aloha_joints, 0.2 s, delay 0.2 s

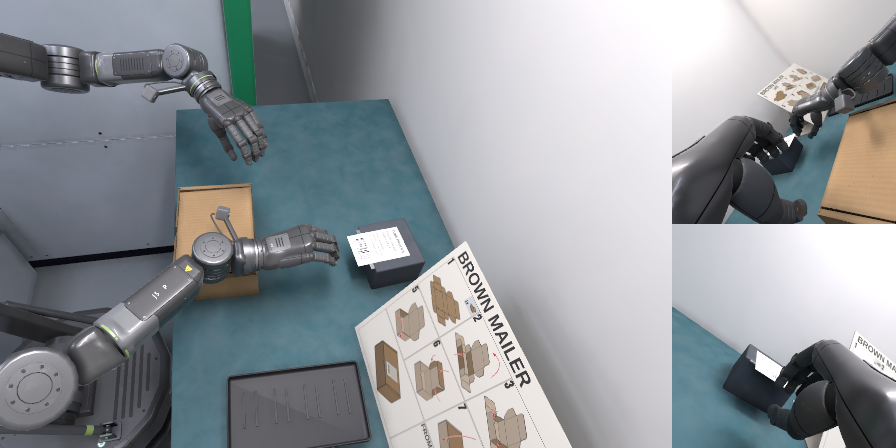R joints 50 20 -66 69 -29 -39 88, 691 -90 946, 67 6 -74, 74 5 67, 20, tips 15 29 124, 21 65 125, 4 65 125, -12 66 121, -27 68 109. L joints 38 35 -30 90 88 -49 -42, 554 119 1026, 29 -44 -85, -45 72 -53, 60, tips 15 -9 124, 21 -84 125, 4 -84 125, -12 -84 122, -28 -87 109. Torso joints 385. Base. Camera 549 -560 1671, 20 58 -79, 97 -21 9
[0.660, 0.609, -0.532, 1.569, 1.528, -0.861, -0.730, 0.63, 0.015, -0.009, 0.124, 0.021, -0.084, 0.125, 0.004, -0.084, 0.125, -0.012, -0.084, 0.122, -0.028, -0.087, 0.109, 0.870, 0.347, -1.159, 1.208, -0.498, -0.679, 1.535, 0.21, 0.015, 0.029, 0.124, 0.021, 0.065, 0.125, 0.004, 0.065, 0.125, -0.012, 0.066, 0.121, -0.027, 0.068, 0.109, 0.385, 0.000, 0.000, 0.000]

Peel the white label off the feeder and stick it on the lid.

[0.658, 0.610, -0.531, 1.571, 1.529, -0.860, -0.731, 0.63, 0.015, -0.009, 0.124, 0.021, -0.084, 0.125, 0.004, -0.084, 0.125, -0.012, -0.085, 0.122, -0.027, -0.086, 0.109, 0.880, 0.286, -1.139, 1.052, -0.634, -0.591, 1.643, 0.23, 0.015, 0.028, 0.125, 0.021, 0.065, 0.125, 0.004, 0.065, 0.125, -0.012, 0.066, 0.121, -0.027, 0.068, 0.109, 0.386, 0.000, 0.000, 0.000]
